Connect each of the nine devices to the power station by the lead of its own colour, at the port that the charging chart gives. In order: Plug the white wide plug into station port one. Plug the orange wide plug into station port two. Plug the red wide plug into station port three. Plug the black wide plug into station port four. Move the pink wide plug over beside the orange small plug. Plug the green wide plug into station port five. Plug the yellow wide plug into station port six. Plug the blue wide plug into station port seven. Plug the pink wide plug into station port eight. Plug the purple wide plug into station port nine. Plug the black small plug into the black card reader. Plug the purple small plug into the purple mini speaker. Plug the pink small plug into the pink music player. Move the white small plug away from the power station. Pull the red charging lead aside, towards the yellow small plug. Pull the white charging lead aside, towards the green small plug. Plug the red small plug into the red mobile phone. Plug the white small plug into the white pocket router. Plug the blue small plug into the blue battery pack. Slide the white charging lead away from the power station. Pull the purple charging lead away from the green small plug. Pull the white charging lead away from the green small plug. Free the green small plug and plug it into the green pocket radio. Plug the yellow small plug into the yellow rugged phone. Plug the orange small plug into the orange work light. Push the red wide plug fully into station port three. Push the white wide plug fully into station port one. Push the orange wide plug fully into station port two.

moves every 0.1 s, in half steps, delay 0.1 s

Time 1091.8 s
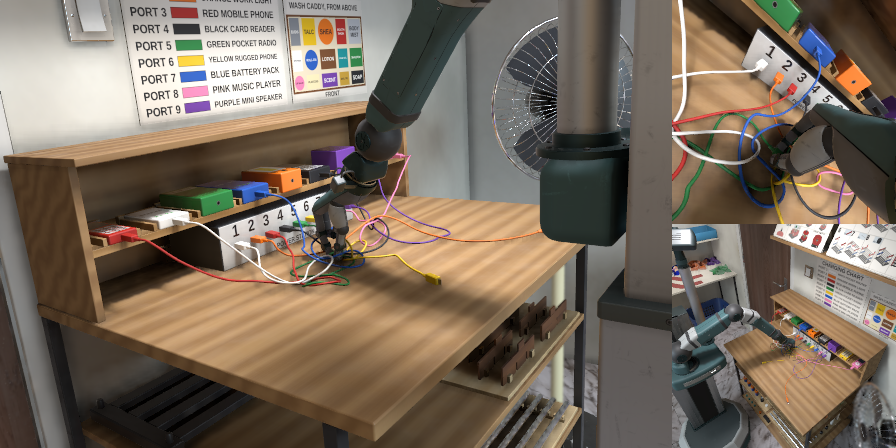C515 R491580503498600498435500576000t515537624i516557625m507544572e556464440

Rt501512496m500500497
Rm500500497
hold
Rt502512496m500500497
R499500498
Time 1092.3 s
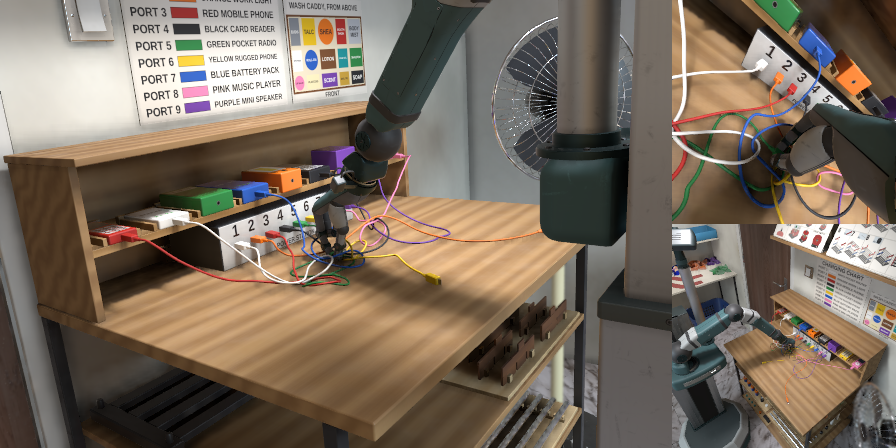C515 R491580503498600498435500576000t514537624i516557625m507544567e556464440

R495500495m500500497
R492500490
R489500485500498500500
R486500482500496500500m500501498
R486500482500496500500
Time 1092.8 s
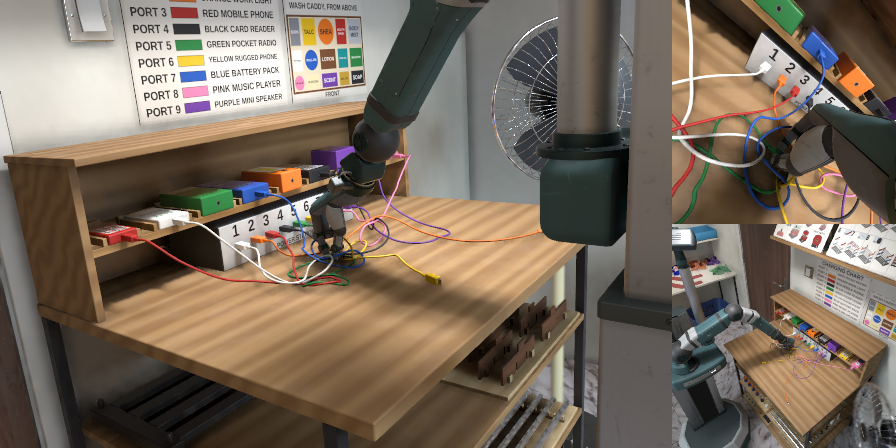C515 R489580501497600497434500575000t514537624i516557625m507544564e555464439

R486500482500496500500
R486502482500496500500
R488502483500496500500
R491502488
R494500490
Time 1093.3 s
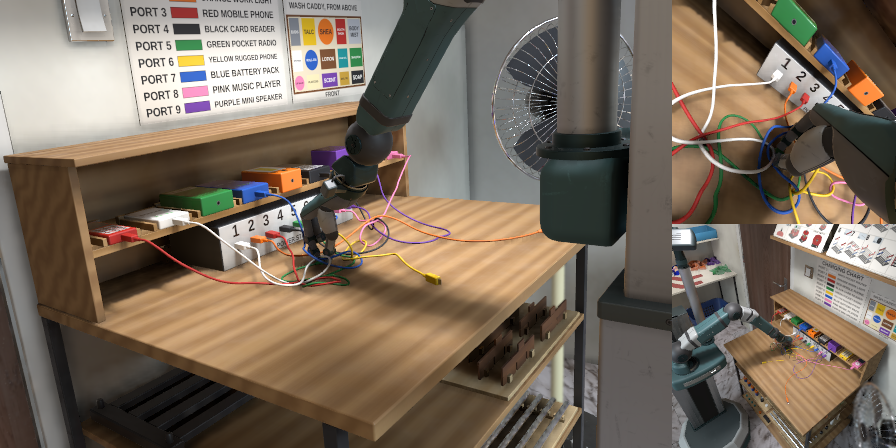C515 R486580496498600497431500573000t514537624i516557625m507545563e553464437

hold
hold
hold
R499500498
R497502495500498500500
Rt502507498i501494498m500500502
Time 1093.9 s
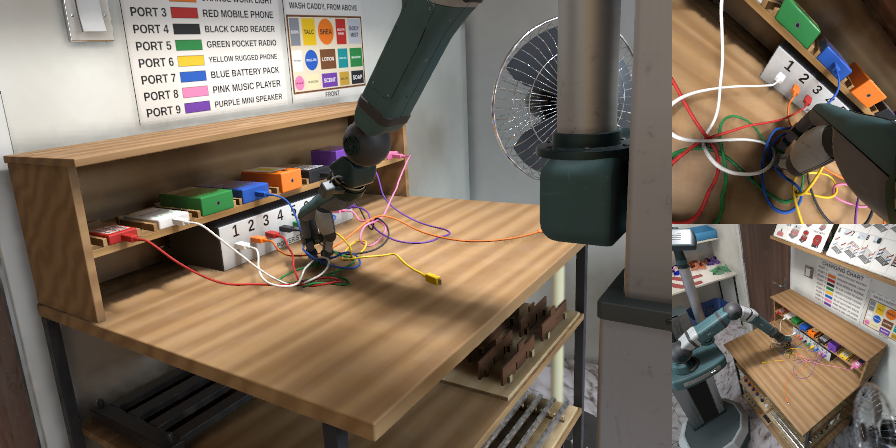C515 R485580496497600497431500573000t514537624i516557625m507545563e552464437

Rt501497500i500502500m500500504
Rt501491500i499508500m500497508
Rt501490500i499509500m499499509
Rt500489501i499509501
Rt500490501i499508501
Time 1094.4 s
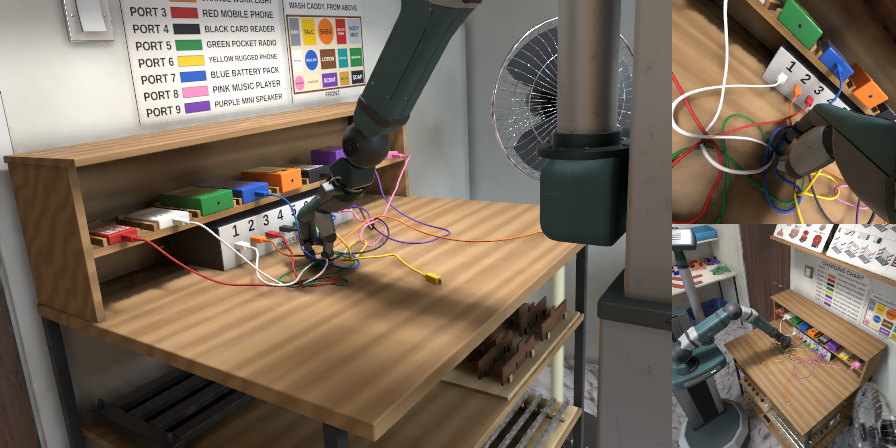C515 R485581495498600497431500572005t515532623i516563625m506543572e552464437

Rt500491501m500500502
Rt500492501i499506500
Rt500492501
Rt500492501
Rt500496501i499504501
Rt500504500i500497500m500500499
Rt501509498i501492498m500500497
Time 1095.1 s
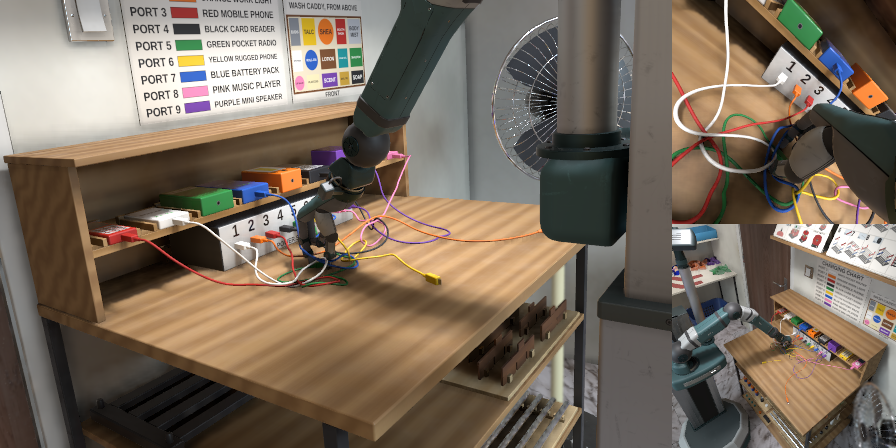C515 R485581495498600497431500572012t515528624i515567625m506543574e552464437

Rt501512497i502489497
Rt501507498i501493498m500500497
Rt500500501i500499500m500500497
Rt500493502i499507502m500500497
R502498500i499506502
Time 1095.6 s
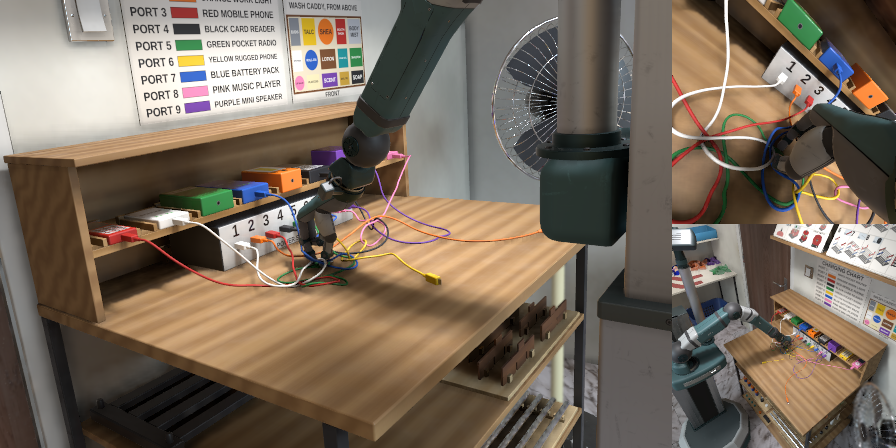C515 R485581495498600497431500572001t516536623i516560623m506543570e552464437

R503494505t499496501i499504501m500500501
R504488507500502500500m500500503
R508480510t500498501
R512474511500502500500m500500502
R514466511500502500500m500500502
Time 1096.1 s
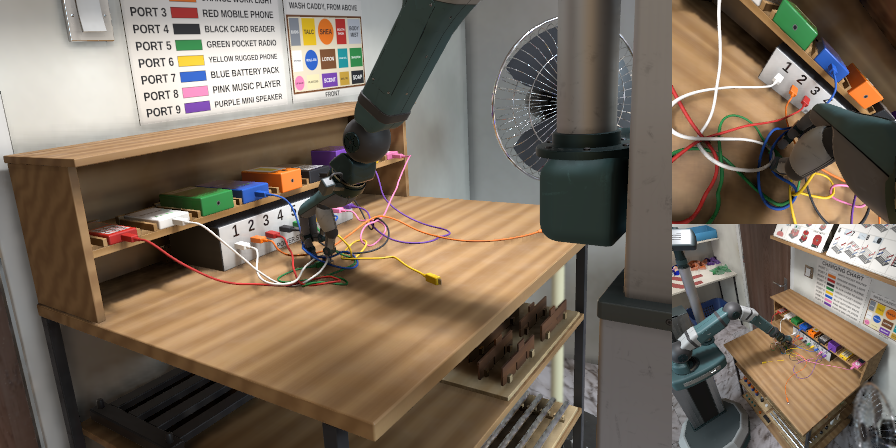C515 R486578497498600497432500573008t515531624i515564625m506543571e554461437

R517458506500502500500
R521452497500502500500t500497500i500502501m500500502
R524454487500502500500m500501502
R523462483i500501500
R516474485
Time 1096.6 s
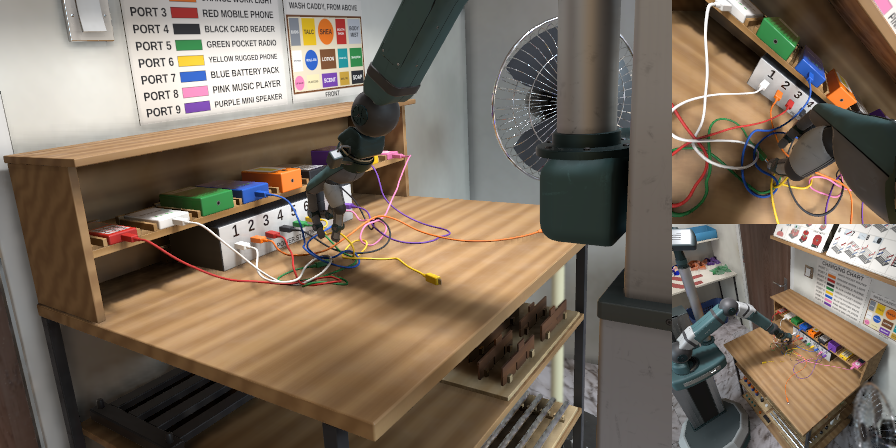C515 R491567496497600498433500574012t515528624i515567626m506543574e559451434

R508486492
hold
hold
hold
R506506483505490497500t500505500i500496500
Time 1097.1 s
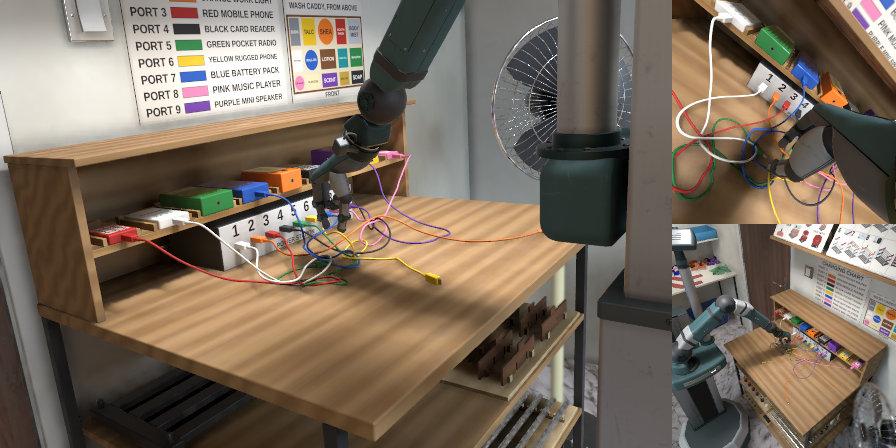C515 R492564495497600498433500574012t515527624i515566625m506544574e560449433

R510510465510480492500
R512510456512474491500i500496500
R512510456514474491500t500503499
R512512456514474491500t501507498i501494498m500500498
R510512455512474491500t500502500i500498500m499500500
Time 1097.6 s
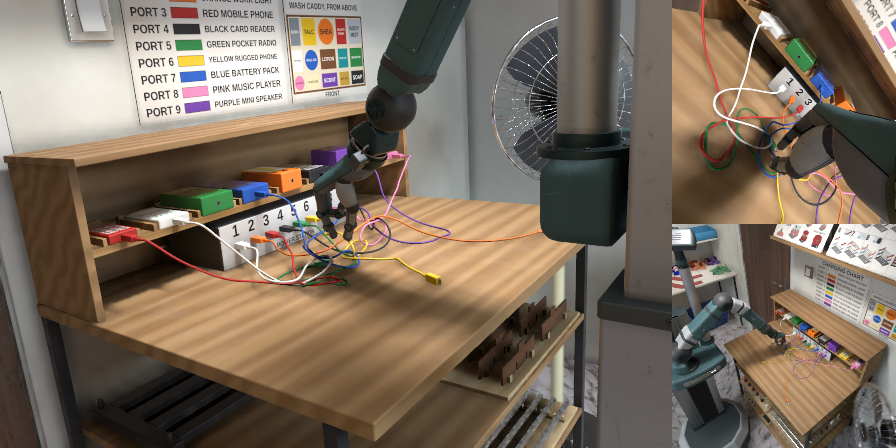C515 R496567485504600509419498558003t515534624i516561625m506544574e559446429

R510512455512474491500t500505499i500495499m500500498
R512512456512474491500t500507498i501493498m500500497
R512512456514474491500t500496501i500502501m500500501
R512512460512474491500m500500502
R506508473508484494500m500500502
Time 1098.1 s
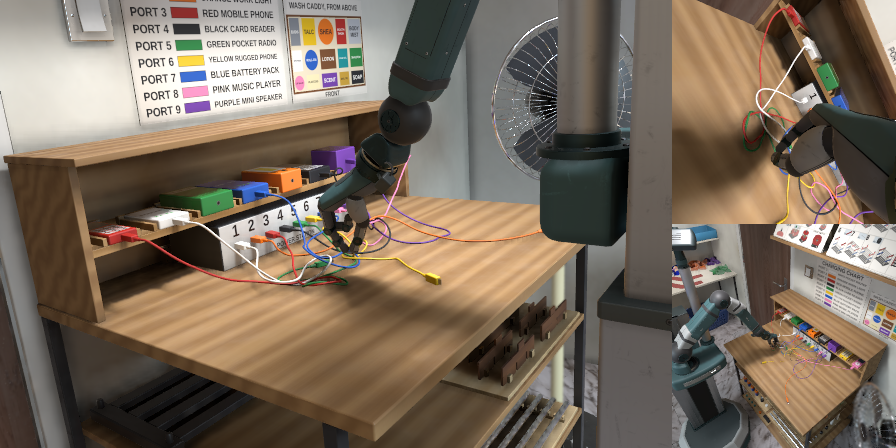C515 R499570474509597523407500537001t516535624i516559625m506544573e558444425

Rm500500501
hold
R500500500500500500500
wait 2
R499508496
R497518493500498500500
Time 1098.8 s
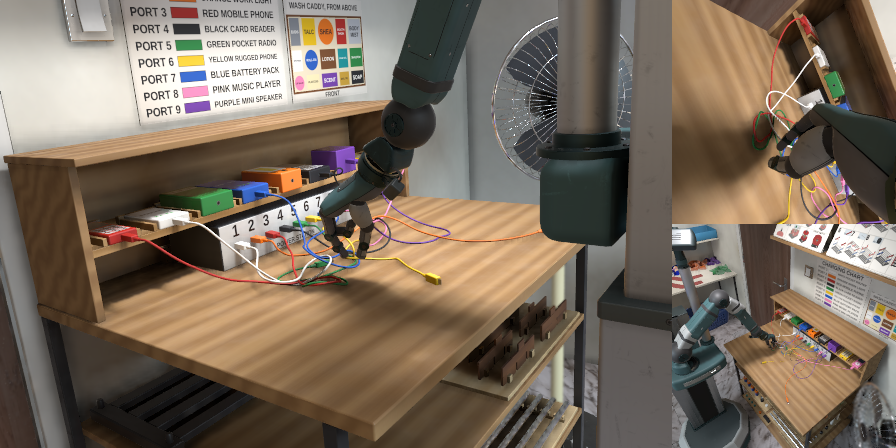C515 R499571473509597524406500535005t515532625i516561626m506544574e558444425

R496528491
R496532491500498500500
R497532493
R499526496
R499520498
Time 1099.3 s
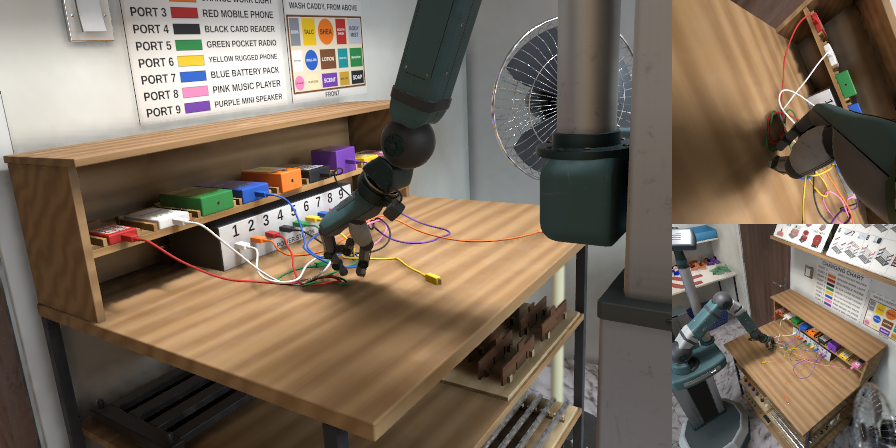C515 R499579471509597524406500534005t515532625i516561626m506544574e554449427

R500512500
R502506499
R507502496
R514502491
R520502486
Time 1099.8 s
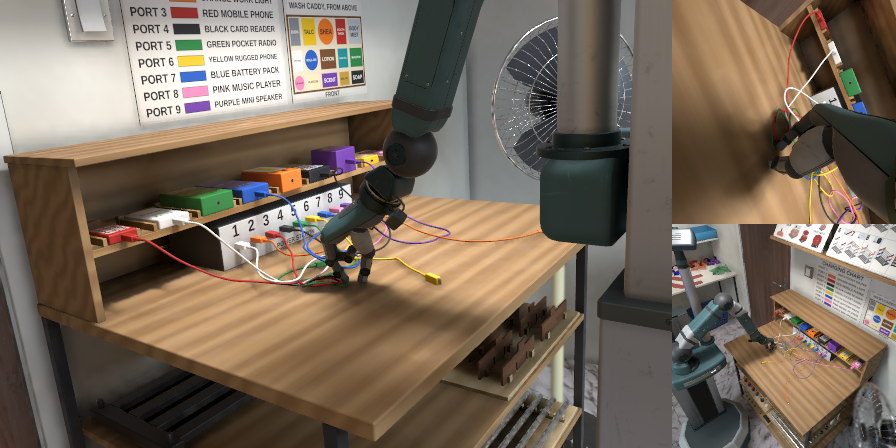C515 R500581470509597524406500534005t515532625i516562626m506544574e554450427

R525502481
R525502479
R526502477
R526502477i499499499
R526502477t499500500
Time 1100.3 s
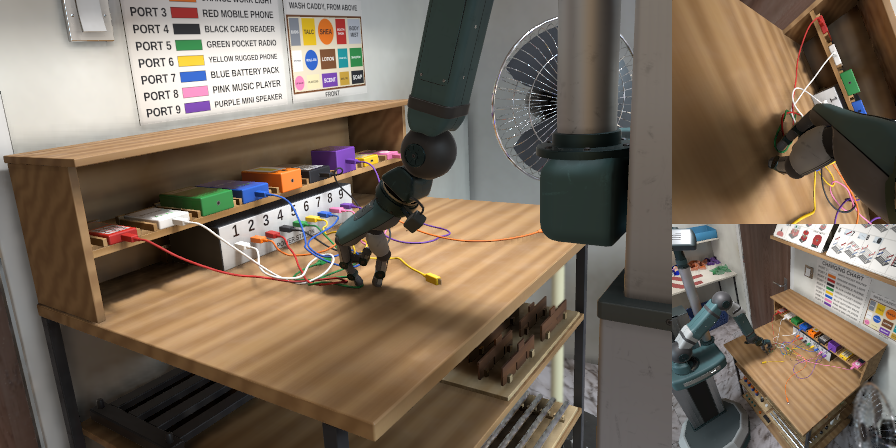C515 R506581465508597525406500534005t515532625i515562626m506544574e555447426

R524500477
R519500482
R513500487
R508500494t501500500
hold
